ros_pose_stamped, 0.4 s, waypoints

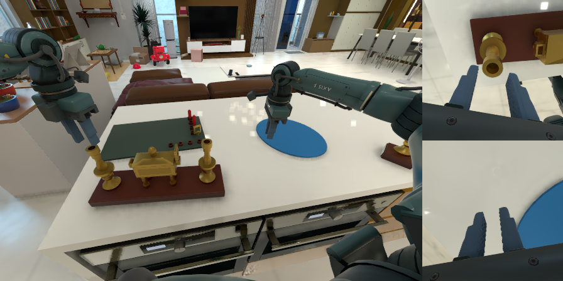R 487 -412 134, 0 1 -100, 90 -44 -1, 19. L 549 140 223, 0 0 -100, -57 -82 0, 38. Base. Head -22 38. Camera 109 -32 486, 73 -29 -62, -37 -93 0
right_pose: {position: {x: 0.4865, y: -0.4122, z: 0.1342}, orientation: {x: -0.848, y: -0.529, z: 0.000, w: 0.003}}
right_gripper: {position: 0.0193}
left_pose: {position: {x: 0.5490, y: 0.1404, z: 0.2227}, orientation: {x: -0.954, y: 0.301, z: 0.002, w: 0.001}}
left_gripper: {position: 0.0383}
base: {forward: 0.0000, left: 0.0000, turn_left: 0.000}
head: {pan: -0.383, tilt: 0.664}

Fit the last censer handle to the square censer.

right_pose: {position: {x: 0.4892, y: -0.4399, z: 0.1246}, orientation: {x: -0.855, y: -0.518, z: 0.000, w: 0.003}}
left_pose: {position: {x: 0.5490, y: 0.1401, z: 0.2241}, orientation: {x: -0.954, y: 0.301, z: 0.002, w: 0.001}}
base: {forward: 0.0000, left: 0.0001, turn_left: 0.000}
